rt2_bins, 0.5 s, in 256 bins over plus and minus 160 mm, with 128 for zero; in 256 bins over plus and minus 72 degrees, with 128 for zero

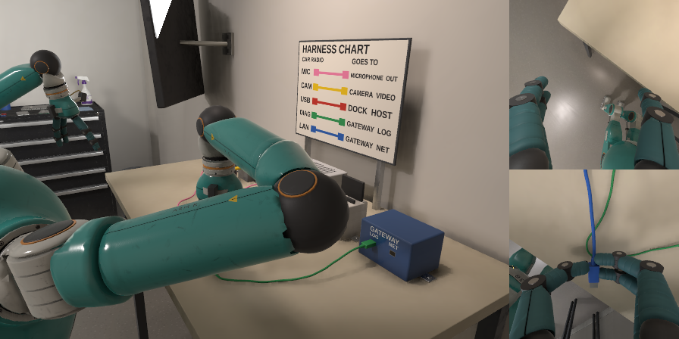R 393 -189 66, -1 -1 -100, 56 -83 0, 7, tips 0 -14 129, 12 8 130, -12 12 131. L 340 419 165, 24 9 -97, 33 -94 0, 126, tips 0 75 145, 12 -74 147, -12 -74 147. Base. Camera 0 -706 432, 65 69 -31, 73 -68 0

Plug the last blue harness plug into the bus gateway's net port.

0 155 90 143 128 127 55 255 128 128 128 128 128 128 128 127 128 128 128 128 128 128 128 0 128 128 128 128 128 128 128 128 128 128 128 128
